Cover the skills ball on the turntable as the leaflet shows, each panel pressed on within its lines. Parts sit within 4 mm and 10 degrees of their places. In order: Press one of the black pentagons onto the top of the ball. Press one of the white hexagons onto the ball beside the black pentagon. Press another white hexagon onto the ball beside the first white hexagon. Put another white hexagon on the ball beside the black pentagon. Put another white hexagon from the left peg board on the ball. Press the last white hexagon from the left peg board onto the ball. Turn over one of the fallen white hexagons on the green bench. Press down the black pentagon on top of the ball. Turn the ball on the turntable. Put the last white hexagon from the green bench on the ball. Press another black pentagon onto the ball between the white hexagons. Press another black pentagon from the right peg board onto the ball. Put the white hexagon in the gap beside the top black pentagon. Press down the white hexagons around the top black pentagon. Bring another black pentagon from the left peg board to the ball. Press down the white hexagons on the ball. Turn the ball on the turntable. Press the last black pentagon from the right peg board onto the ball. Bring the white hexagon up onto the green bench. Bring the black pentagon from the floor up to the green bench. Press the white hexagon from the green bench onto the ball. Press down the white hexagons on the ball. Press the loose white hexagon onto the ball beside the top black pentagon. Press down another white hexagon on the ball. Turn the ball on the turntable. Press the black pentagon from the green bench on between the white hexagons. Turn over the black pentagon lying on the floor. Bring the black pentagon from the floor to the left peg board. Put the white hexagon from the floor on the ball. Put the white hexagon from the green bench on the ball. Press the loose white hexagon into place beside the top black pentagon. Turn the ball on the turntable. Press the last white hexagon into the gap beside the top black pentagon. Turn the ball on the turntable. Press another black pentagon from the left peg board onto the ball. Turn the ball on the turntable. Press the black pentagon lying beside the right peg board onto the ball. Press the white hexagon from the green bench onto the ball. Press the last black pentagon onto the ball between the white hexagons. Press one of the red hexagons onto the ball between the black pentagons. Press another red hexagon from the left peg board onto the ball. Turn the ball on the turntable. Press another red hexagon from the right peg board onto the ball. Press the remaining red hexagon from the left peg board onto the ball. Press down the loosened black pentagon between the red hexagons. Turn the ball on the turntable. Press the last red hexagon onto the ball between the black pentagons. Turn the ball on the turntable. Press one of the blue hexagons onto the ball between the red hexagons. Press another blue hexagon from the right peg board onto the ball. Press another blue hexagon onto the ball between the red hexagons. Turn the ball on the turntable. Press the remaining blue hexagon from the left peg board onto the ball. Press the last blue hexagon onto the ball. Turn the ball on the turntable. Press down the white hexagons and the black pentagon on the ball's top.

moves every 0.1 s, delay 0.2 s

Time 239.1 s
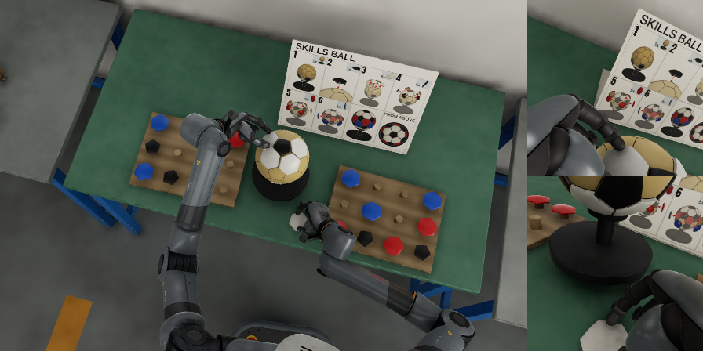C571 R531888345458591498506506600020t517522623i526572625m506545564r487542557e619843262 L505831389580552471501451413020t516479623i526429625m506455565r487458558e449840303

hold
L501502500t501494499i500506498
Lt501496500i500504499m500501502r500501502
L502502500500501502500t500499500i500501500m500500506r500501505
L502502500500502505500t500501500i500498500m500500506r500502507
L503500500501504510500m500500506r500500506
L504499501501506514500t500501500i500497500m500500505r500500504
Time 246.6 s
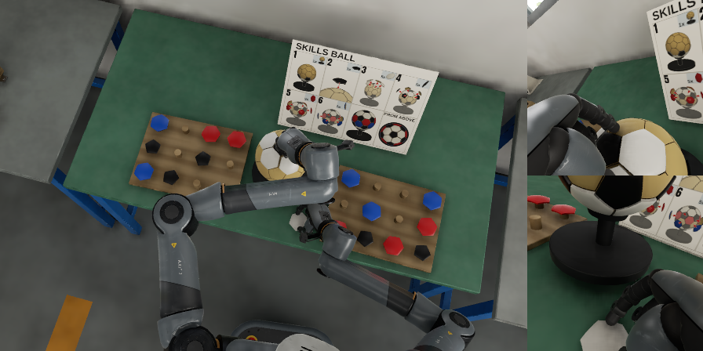C571 R531888345458591497506506600020t517522623i526572625m506545564r487542557e619843262 L525826376500600500559500419060t517506624i528402625m506456575r487460567e454790323

Le498491499
L500500500
Le498491499
L500500500
Le498492499
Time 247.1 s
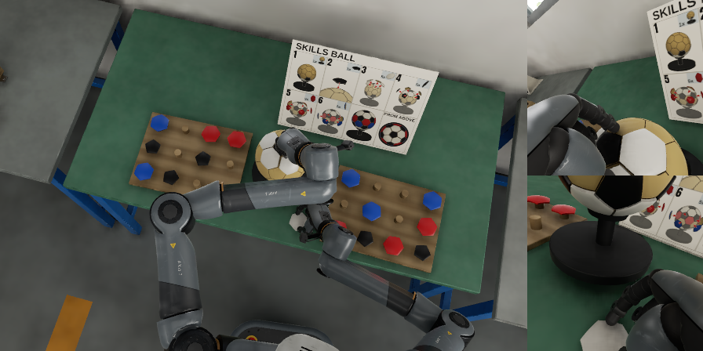C571 R531888345458591497506506600020t517522623i526572625m506545564r487542557e619844263 L524826375500600500559500419060t517506624i528402625m506456575r487460567e453786322

L500501499
hold
hold
L500500500
hold
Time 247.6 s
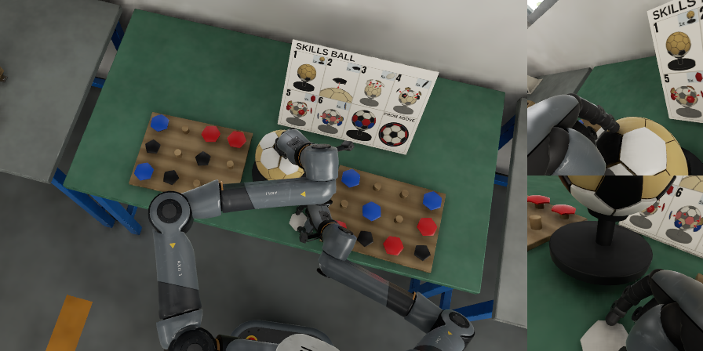C571 R531888345458591497506506600020t517522623i526572625m506545564r487542557e619843262 L524826375500600500559500419060t517506624i528402625m506456575r487460567e453782322

hold
L500500501
L500499502502500501500
L500498499505500503500e501490499
L500498495508500506500e502483498
L500499492510500507500e504482498
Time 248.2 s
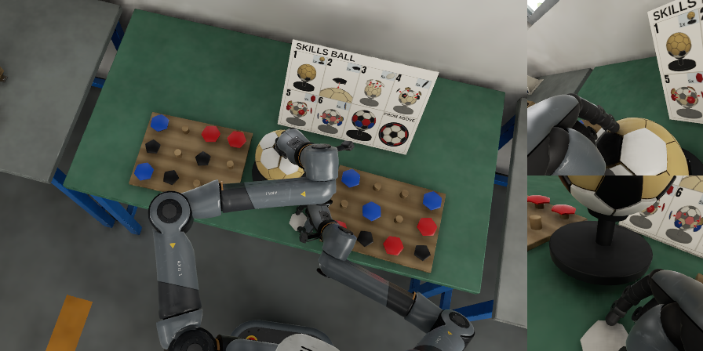C571 R531888345458591497506506600020t517522623i526572625m506545564r487542557e619843262 L524826375499600502559502419060t517506624i528402625m506456575r487460567e453782322

L500501489510500508500e506483498
L499504488510500508500e507484498
L498506489509500507500e509485498
L498506491507500506500e508487498
L499505494505500504500e507492499
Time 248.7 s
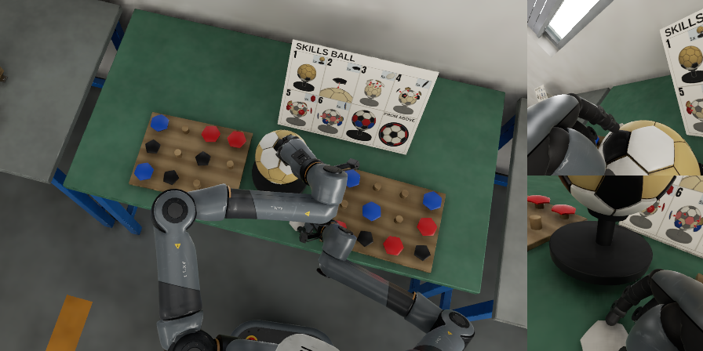C571 R531888345458591497506506600020t517522623i526572625m506545564r487542557e619843262 L523826371486597520557524422060t517506624i528402625m506456575r487460567e456773321

L499504497503500502500e504495499
Le502500500
hold
L500500501
hold
